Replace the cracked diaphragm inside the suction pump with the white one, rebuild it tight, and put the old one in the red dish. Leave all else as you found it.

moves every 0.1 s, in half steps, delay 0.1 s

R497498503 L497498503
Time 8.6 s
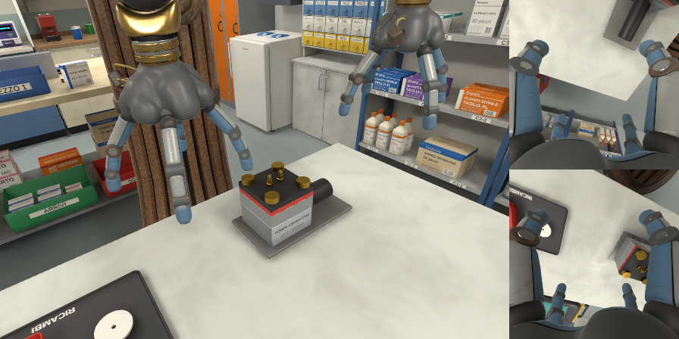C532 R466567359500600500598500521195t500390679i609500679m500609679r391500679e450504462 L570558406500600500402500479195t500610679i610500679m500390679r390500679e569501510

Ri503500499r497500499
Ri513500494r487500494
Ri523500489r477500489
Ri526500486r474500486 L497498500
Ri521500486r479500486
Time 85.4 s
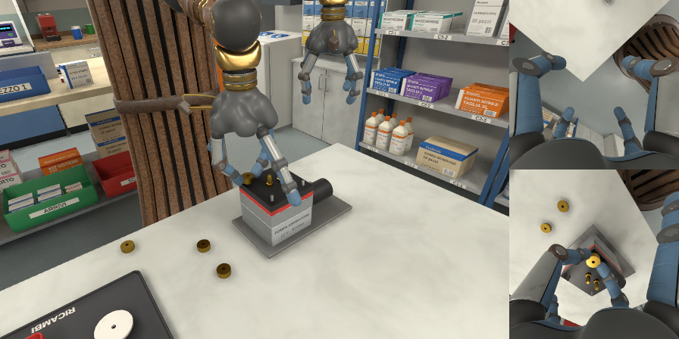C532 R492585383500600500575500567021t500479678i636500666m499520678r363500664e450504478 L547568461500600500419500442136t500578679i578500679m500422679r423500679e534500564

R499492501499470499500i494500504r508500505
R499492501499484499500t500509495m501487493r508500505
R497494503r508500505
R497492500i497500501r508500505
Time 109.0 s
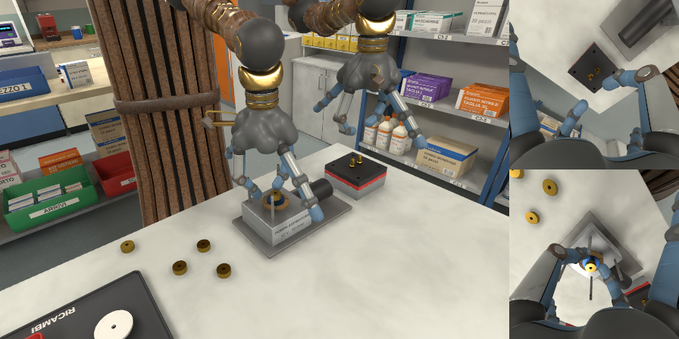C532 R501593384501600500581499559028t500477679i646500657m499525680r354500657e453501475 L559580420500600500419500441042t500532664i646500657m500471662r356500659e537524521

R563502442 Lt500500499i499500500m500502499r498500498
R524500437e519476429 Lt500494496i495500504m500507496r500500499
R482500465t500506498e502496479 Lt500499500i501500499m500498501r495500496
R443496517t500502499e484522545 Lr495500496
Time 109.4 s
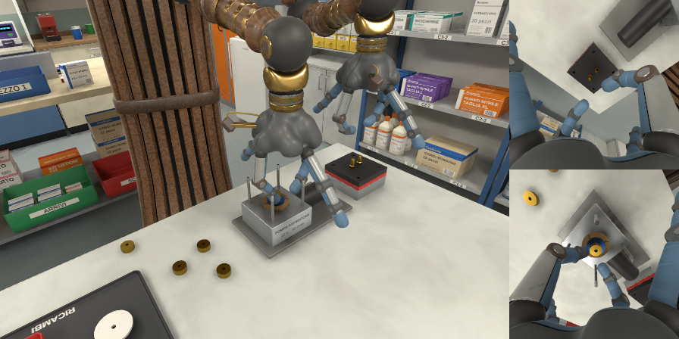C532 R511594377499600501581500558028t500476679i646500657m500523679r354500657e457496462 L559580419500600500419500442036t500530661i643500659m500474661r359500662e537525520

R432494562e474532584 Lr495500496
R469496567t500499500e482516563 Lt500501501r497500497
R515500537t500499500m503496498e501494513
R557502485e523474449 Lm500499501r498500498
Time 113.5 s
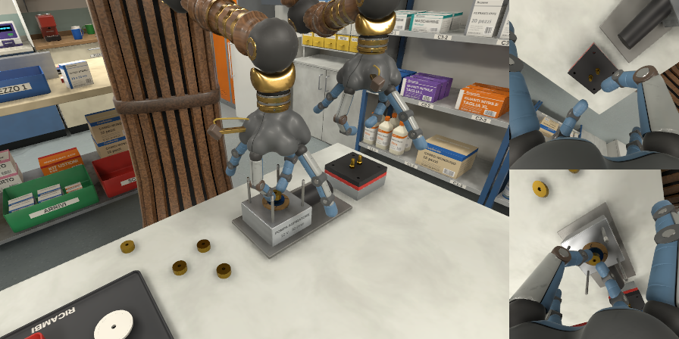C532 R506593380500600500562500579013t500484678i624500673m501517677r376500672e453502468 L559580419500600500419500442041t500530663i646500658m500470663r357500660e537525520

R494478503t500503498i494500503m499492496r506500503
R496462501t500502499m499494497r504500502e513484505
R499448501t500502499m499496498r503500501e518478508
R499442501t500495505i529500481m500508506r472500482e515480508
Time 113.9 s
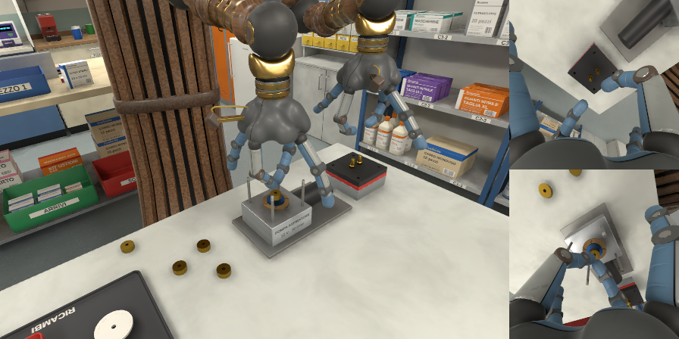C532 R506585380500600500562500579000t500491674i617500676m500507673r383500676e455499471 L559580419500600500419500442041t500530663i646500658m500470663r357500660e537525520

R499464501t500495503i528500482m500506504r472500482
R497488503t500495503i523500484m500508504
R496500501t500498501m500503502
R499498501t500496501m500504502
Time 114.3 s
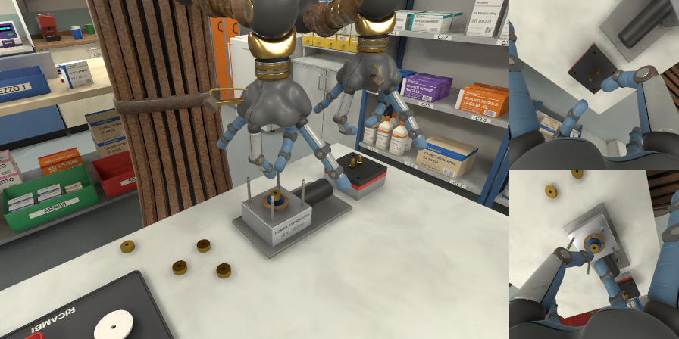C532 R506580380500600500562500579010t500485678i645500658m500515678r355500659e456498471 L559580419500600500419500442041t500530663i646500658m500470663r357500660e537525520

R499498501500512500500t500492501m500508501r499500499
R497498503500528500500
R497498503500536500500t500495500
R497498503500536500500
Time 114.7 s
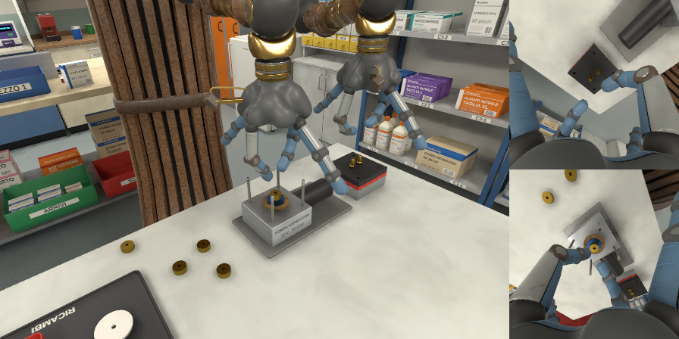C532 R506580380500600500572500569024t500478679i646500658m500521679r354500658e456497471 L559580419500600500419500442041t500530663i646500658m500470663r357500660e537525520

R497498503500524500500
hold
hold
hold
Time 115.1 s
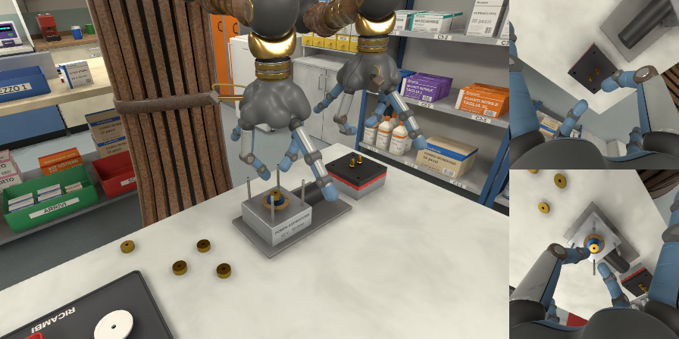C532 R506580380500600500581500559026t500477679i646500658m500523679r354500658e457496472 L559580419500600500419500442041t500530663i646500658m500470663r357500660e537525520

hold
R497498503
hold
R497498503e506492500
R497498503
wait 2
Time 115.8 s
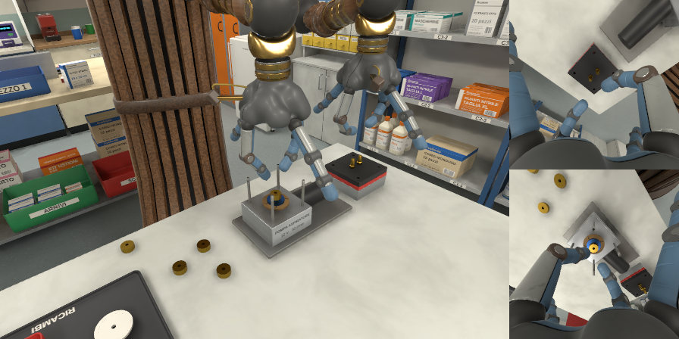C532 R506580381500600500581500559026t500477679i646500658m500523679r354500658e458495472 L559580419500600500419500442041t500530663i646500658m500470663r357500660e537525520

R497510503
R499524501
R497542500
R497554500
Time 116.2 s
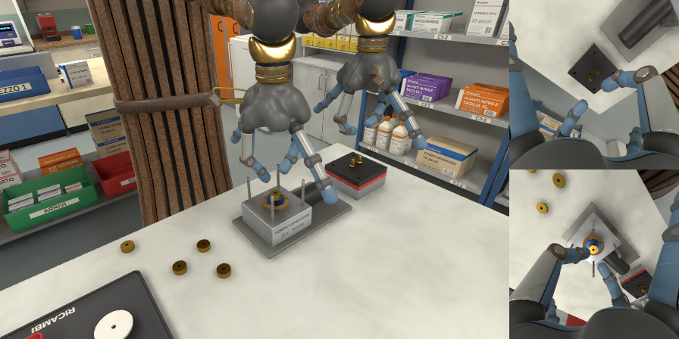C532 R506584381500600500581500559026t500477679i646500658m500523679r354500658e456497471 L559580419500600500419500442041t500530663i646500658m500470663r357500660e537525520

R496548501
R499532499
R506512480e507490466
R506502468
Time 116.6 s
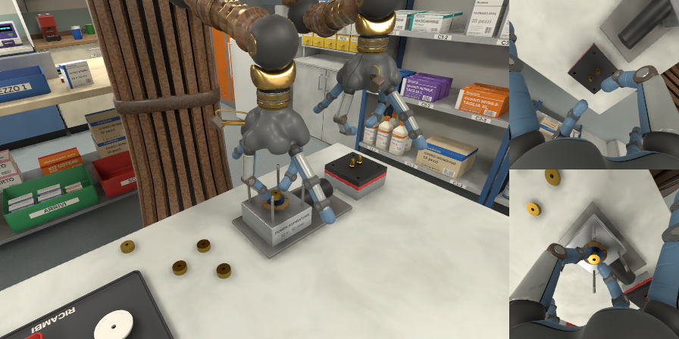C532 R506593380499600500581500559026t500477679i646500658m500523679r354500658e455499468 L559580419500600500419500442041t500530663i646500658m500470663r357500660e537525520

R476496503
R447498549
R470498562e484516566
R512498540m503495498
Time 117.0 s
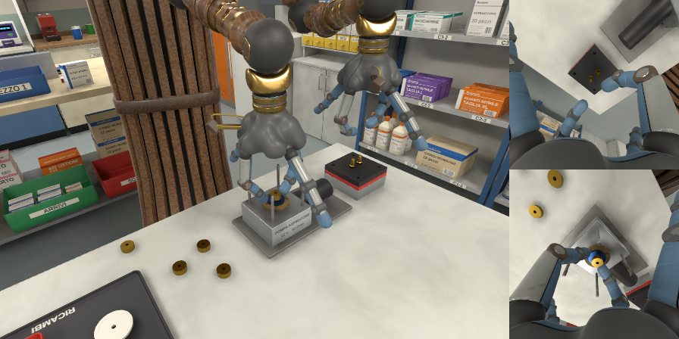C532 R503593381500600500581500559031t500477679i646500658m497528681r354500658e453501471 L560580419500600500419500442041t500530663i646500658m500470663r357500660e537525520

R554498491
R560500444
R524500440
R480500464t500506498e502496476
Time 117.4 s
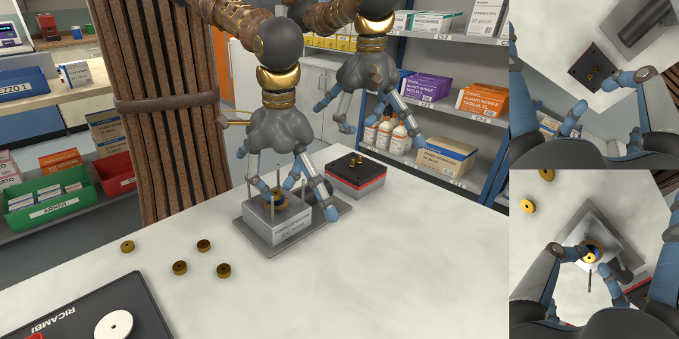C532 R511593378499600500581501559029t500474680i646500657m500523679r354500658e456497462 L559580419500600500419500442041t500530663i646500658m500470663r357500660e537525519

R457498501t500502499
R465496532
R486500535t500499500
R502504520m501499499
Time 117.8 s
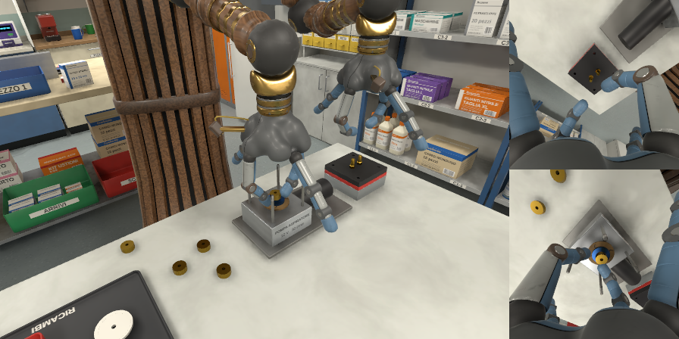C532 R505594379500600500581500559027t500478678i646500657m499525680r354500658e454499468 L559580419500600500419500441041t500530663i646500658m500470663r357500660e537525520

R505504506
hold
hold
hold
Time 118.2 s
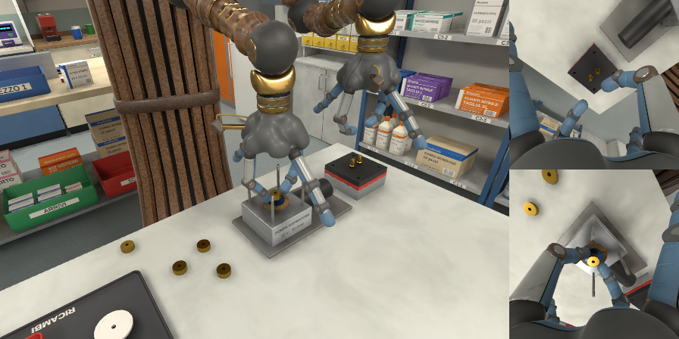C532 R506595380500600500581500559027t500476679i646500657m500523678r354500658e454499468 L559580419500600500419500442041t500530663i646500658m500470663r357500660e537525520

hold
hold
R498498504
hold
